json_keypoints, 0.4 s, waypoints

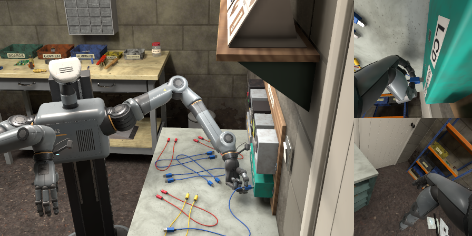R 503 -50 202, 0 0 -100, 100 0 0, 96, tips 17 -13 122, 29 106 123, 6 107 125, -18 107 121. L 448 667 82, 97 23 -8, 1 28 96, 1, tips 14 -33 108, 25 -56 111, 6 -45 63, -14 -43 56. Base. Camera 1569 189 1002, -88 16 -45, 19 98 -3
{"right": {"points": [502.9, -50.2, 321.6, 444.9, -50.2, 201.6, 560.9, -50.2, 201.6], "thumb": [16.8, -12.7, 121.9], "index": [29.1, 106.0, 123.5], "middle": [5.6, 107.0, 124.6], "ring": [-18.0, 106.8, 121.1]}, "left": {"points": [331.8, 639.0, 92.2, 448.3, 669.7, 92.2, 448.0, 663.8, 72.4], "thumb": [14.4, -33.4, 107.9], "index": [24.7, -56.1, 110.6], "middle": [5.6, -45.0, 63.3], "ring": [-13.6, -43.3, 56.5]}, "base": [0.0, 0.0, 0.000]}

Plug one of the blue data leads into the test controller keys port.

{"right": {"points": [503.1, -49.7, 321.6, 445.1, -49.7, 201.6, 561.1, -49.7, 201.6]}, "left": {"points": [334.4, 643.6, 91.7, 449.1, 680.1, 91.7, 449.1, 674.5, 72.5], "thumb": [20.4, -55.4, 95.9], "index": [22.7, -35.1, 94.6], "middle": [5.6, -45.0, 63.4], "ring": [-13.6, -43.3, 56.6]}}
